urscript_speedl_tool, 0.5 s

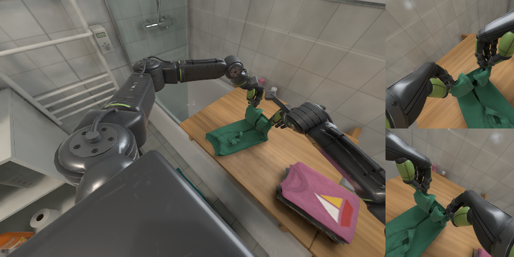R 330 426 365, -11 96 27, 71 -12 69, 0, tips 12 50 120, 21 54 125, 3 56 126, -12 49 121, -27 51 109. L 279 425 469, 18 97 -17, -92 11 -37, 0, tips 16 -50 120, 21 -57 126, 4 -52 124, -13 -50 122, -27 -52 110. Base. Head 45 52. Camera 1327, 0 79 61, 100 0 0

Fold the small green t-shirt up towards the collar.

speedl(in_tool([-0.002, 0.001, 0.000, 0.00, 0.00, 0.00]), a=5) # right
rq_move(255) # right
set_thumb([0.000, 0.000, 0.000]) # right
set_index([0.000, 0.000, 0.000]) # right
set_middle([0.000, 0.000, 0.000]) # right
set_ring([0.000, 0.000, 0.000]) # right
set_little([0.000, 0.000, 0.000]) # right
speedl(in_tool([0.001, -0.001, 0.001, 0.00, 0.00, 0.00]), a=5) # left
rq_move(255) # left
set_thumb([0.000, 0.000, 0.000]) # left
set_index([0.000, 0.000, 0.000]) # left
set_middle([0.000, 0.000, 0.000]) # left
set_ring([0.000, 0.000, 0.000]) # left
set_little([0.000, 0.000, 0.000]) # left
set_base([-0.114, 0.045, 0.000])
set_head([0.00, 0.00])
